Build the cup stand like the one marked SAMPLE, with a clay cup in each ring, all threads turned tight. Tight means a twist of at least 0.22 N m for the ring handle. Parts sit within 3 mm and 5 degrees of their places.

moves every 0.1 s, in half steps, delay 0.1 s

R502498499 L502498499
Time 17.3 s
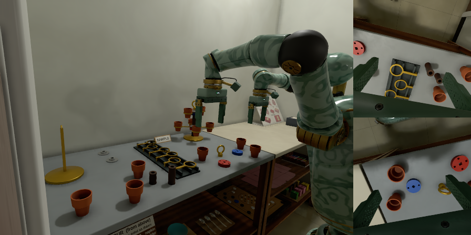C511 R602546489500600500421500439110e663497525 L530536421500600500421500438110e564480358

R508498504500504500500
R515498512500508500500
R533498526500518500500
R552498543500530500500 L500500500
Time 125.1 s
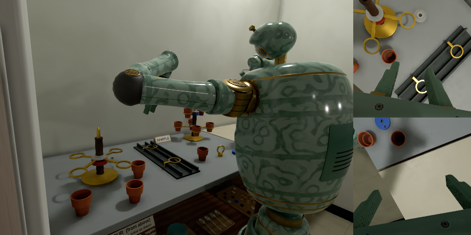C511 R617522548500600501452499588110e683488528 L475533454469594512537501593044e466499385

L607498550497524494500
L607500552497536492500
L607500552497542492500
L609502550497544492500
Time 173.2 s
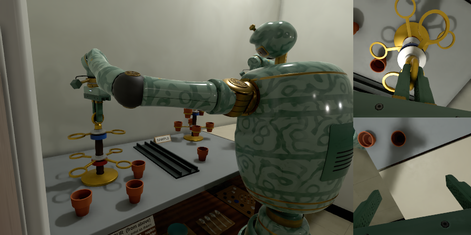C511 R617522548500600500452500588110e683488528 L425540431501600501440500580009e468504377

L502498502498624502500
L502498502498624502500
L502498502498626500500
Re500500498 L502498502498626500500e500494502
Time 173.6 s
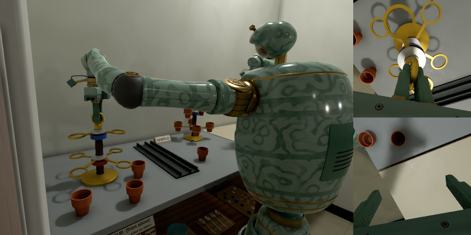C511 R617522548500600500452499588110e683488528 L425540431502600500512500599009e468505377

L502498502500624500500
L502498502500626500500
L500498502498624500500
L500498502498614500500
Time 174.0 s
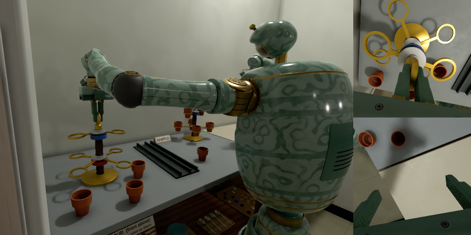C511 R617522548500600501452499588110e683487528 L425540430502600499585499553009e468504377

L500498502500568500500
L500500504500510500540
L502500504500446500540
L502500502500402500540
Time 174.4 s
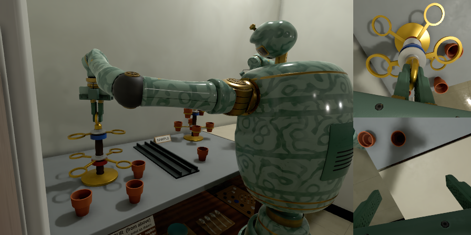C511 R617522548500600500452499588110e683487528 L425540431501600498600499507023e468505378

L500498500502382500515
L500498498502378502500
L500498498500378502500
L502498500500378500500
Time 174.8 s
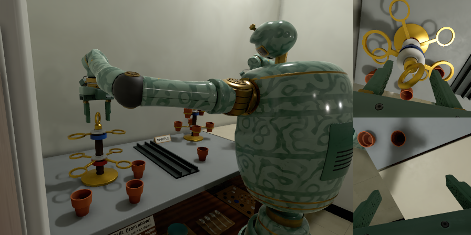C511 R617522548500600500452499588110e683487528 L425540431501600499567500574064e468505378

L500498500502378500500
L500500500502376500500
L500500500502376500500
L502500500500378500500
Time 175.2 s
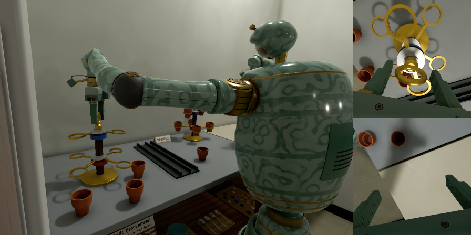C511 R617522548500600500452500588110e683487528 L425540431501600500485500599064e468505377

L502498498500378500500
L500498498500378500460
L500498498500378500460
L500500500500394500460
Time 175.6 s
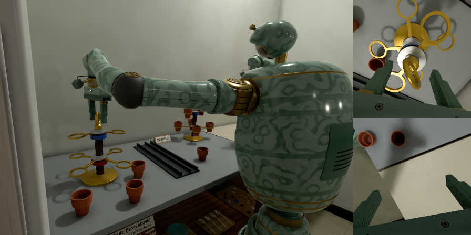C511 R617522548500600500452500588110e683487528 L425540431500600500414500552053e468505377

L502500500500476500476
L502500500500566500500
L502498500500616500500
L500498500498626500500
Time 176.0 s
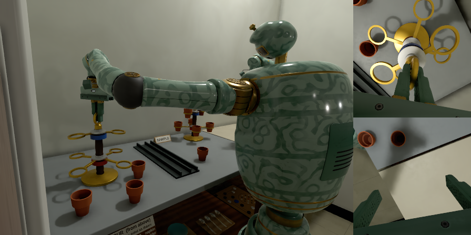C511 R617522548500600500452500588110e683487528 L425540431500600500405500532009e468505377

L500500500498626500500
L500500500498626500500
L498500500498626500500
L498500500500626500500
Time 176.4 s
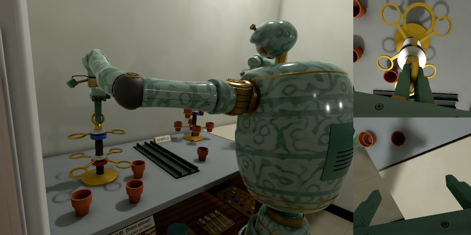C511 R617522548500600500452499588110e683487528 L425540431500600500467501594009e468505377

L498500502500624502500
L498500502500626502500
L498500502498626500500
L498500504498626500500
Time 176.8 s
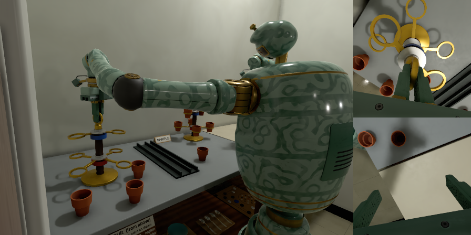C511 R617522548500600501452499588110e683487528 L425540430500600500562500578009e468506377

L498500504498626500500
L500500504500618500500
L500500504500576500500
L500500504500530500500
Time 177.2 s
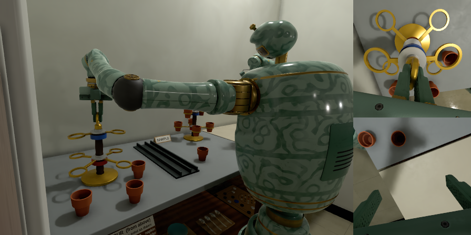C511 R617522548500600501452499588110e683487528 L425540430500600499599500514009e468506377

hold
hold
L500500504500450500540
L500500504500400500540
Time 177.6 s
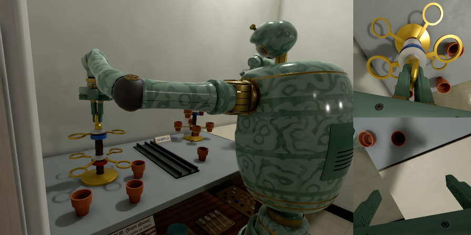C511 R617522548500600501452499588110e683487528 L425540430500600500600500503009e468506377

L500500502500376500540
L500498498500374500523
L502498498500374500500
L502498500502374500500
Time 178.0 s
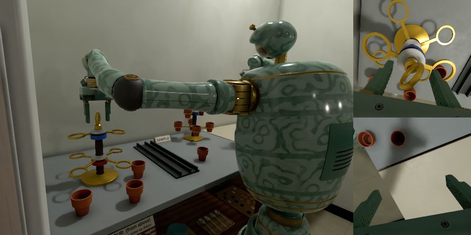C511 R617522548500600500452500588110e683487528 L424540431500600499571500571064e468506378

L500500500502374502500
L500498498500374500500
L502498500500376500500
L502500500502376500500
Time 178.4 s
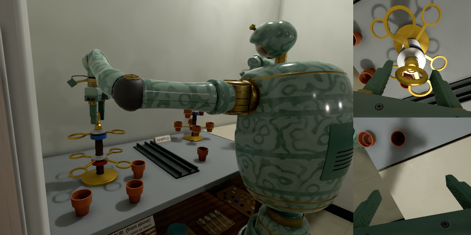C511 R617522548500600500452499588110e683487528 L425540431500600500477500597064e468506377

L500500500502374500500
L500498498502374500460
L500498500500374500460
L500500500500390500460
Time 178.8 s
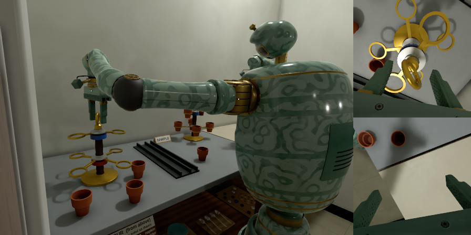C511 R617522548500600500452499588110e683487528 L425540431500600500415500553063e468506377

L500500500500472500468
L502498498500564500500
L502498498500614500500
L500498498500624500500
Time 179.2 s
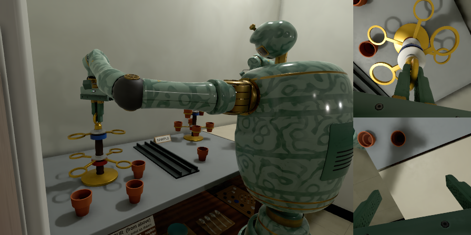C511 R617522548500600500452500588110e683487528 L425540431500600499409500542009e468506377

L500498498498624500500
L500498498498626500500
L500498500498624500500e498496500
L500498500498624500500
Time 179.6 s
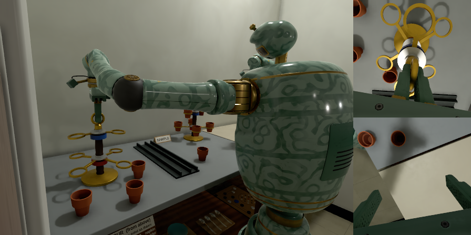C511 R617522548500600500452499588110e683487528 L425540431500600500476500597009e468507377

L500498500498624500500
L498500500498624500500
L500500500500624500500
L500500500500624500500
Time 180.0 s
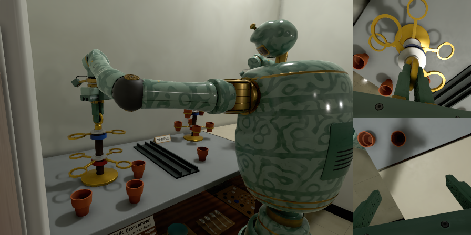C511 R617522548500600500452499588110e683487528 L425540430500600499550501587009e468507377

L500500502498624500500
L500500502498616500500
L500500502500568500500
L500500502500508500540
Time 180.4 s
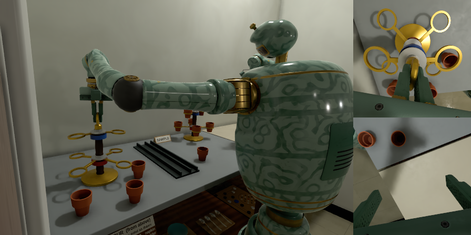C511 R617522548500600500452499588110e683487528 L425540430500600499599500511009e468507377

L500500502500446500540
L500500502500402500540
L502498500502380500516
L502498498502378500500
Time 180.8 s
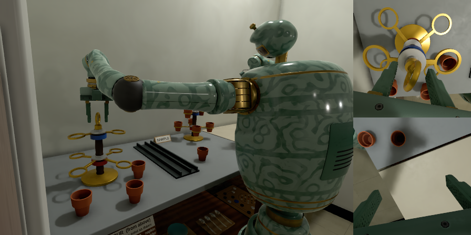C511 R617522548500600500452500588110e683487528 L424541431500600499585501553064e468507378

L502498498502378500500
L500500500502376500500
L500498500500378500500
L500498498500378500500
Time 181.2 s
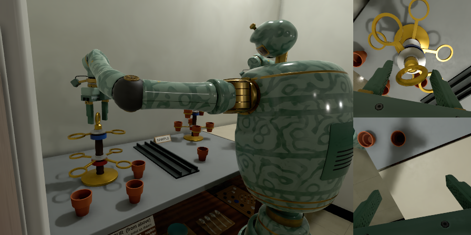C511 R617522548500600500452499588110e683487528 L425541431500600500524500597064e468507377

L500498500502376500500
L502500500502376500500
L502500498502378500500
L500498498500378500460
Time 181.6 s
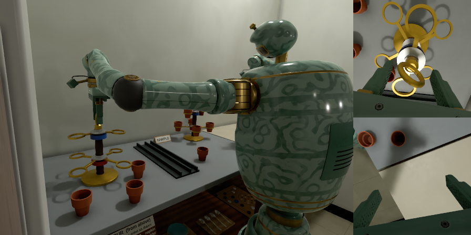C511 R617522548500600500452499588110e683487528 L425541431500600500432500573064e468507377

L500498500502378500460
L500500500502392498460
Re500500498 L500500498500476498468e500492498
L500498500498566500500
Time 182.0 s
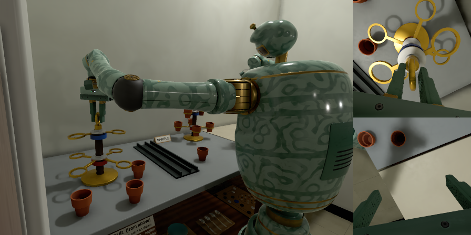C511 R617522548500600500452500588110e683487528 L425540431500600500400500510023e468507377

L500498500500616502500
L502498500498626500500
L502498500498626500500
L502498500498626500500
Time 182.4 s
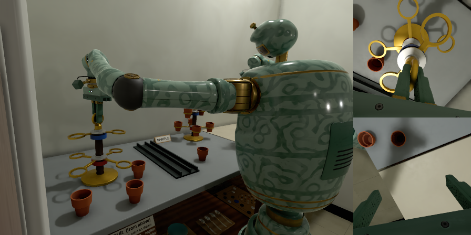C511 R617522548500600500452500588110e683487528 L425541430500600499434501575009e468506377

L502498500500626500500
L500498500500624500500
L500498500500624500500
L502498500498626502500
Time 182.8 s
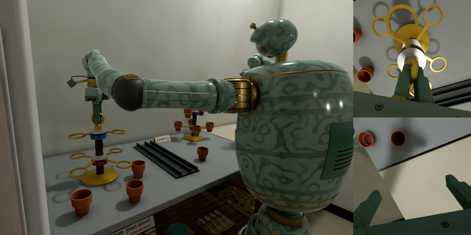C511 R617522548500600500452500588110e683487528 L425541430500600500506500600009e468506377

L502498500498626502500
L502498500498626500500
L502498500498626500500
L502498500500618500500
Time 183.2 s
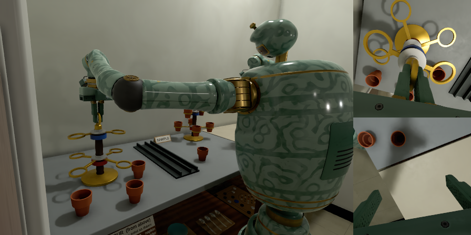C511 R617522548500600500452499588110e683487528 L424541430500600499588501548009e468507377

L502498500500576500500
L502498500500530500500
hold
hold
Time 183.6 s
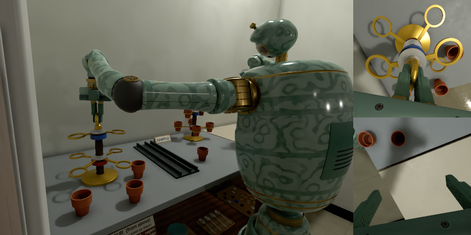C511 R617522548500600500452500588110e683487528 L424541431500600500600500505009e468507377

L502498500500450500540
L500498500500400500540
L500498500500374500540
L500500498502376500516
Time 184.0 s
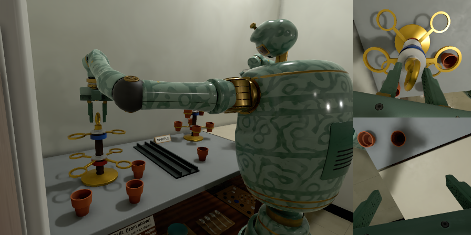C511 R617522548500600500452499588110e683487528 L425540431500600499593500538048e468507378

L500500498502374500500
L502498498502374500500
L502498500500374500500
L500500500500376500500
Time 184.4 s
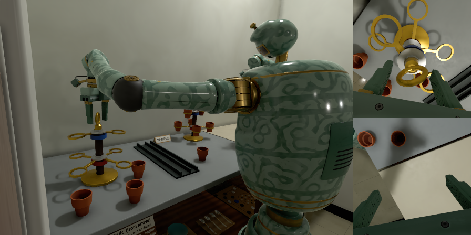C511 R617522548500600500452499588110e683487528 L425541431500600500528500596064e468507377

L500500500502376500500
L500500500502374500500
L502498498502374500500
L500498500502376500460
